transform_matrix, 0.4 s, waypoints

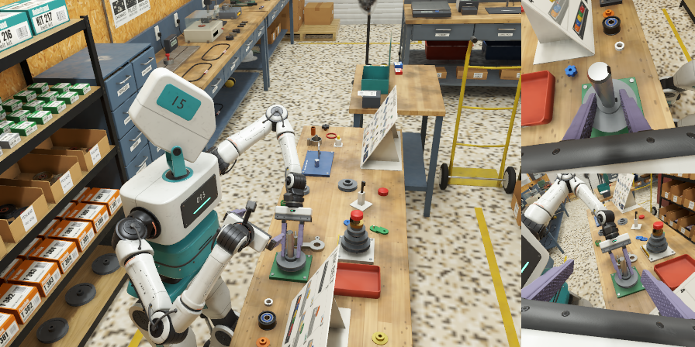R 384 -30 316, -15 86 -48, 93 -4 -37, 128. L 394 145 69, 17 -62 -76, -97 -26 -1, 43. Base. Camera 976 -1057 1203, -42 75 -51, 89 46 -7
right matrix: 0.340 0.928 -0.155 0.384 0.503 -0.040 0.863 -0.030 0.795 -0.371 -0.480 0.316; gripper: 0.128
left matrix: 0.193 -0.966 0.174 0.394 -0.737 -0.260 -0.624 0.145 0.648 -0.008 -0.762 0.069; gripper: 0.043
base: 0.000 0.000 0.000

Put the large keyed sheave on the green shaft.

right matrix: 0.339 0.928 -0.154 0.384 0.503 -0.040 0.864 -0.031 0.795 -0.371 -0.480 0.316
left matrix: 0.191 -0.966 0.174 0.393 -0.741 -0.259 -0.620 0.145 0.644 -0.010 -0.765 0.069; gripper: 0.060
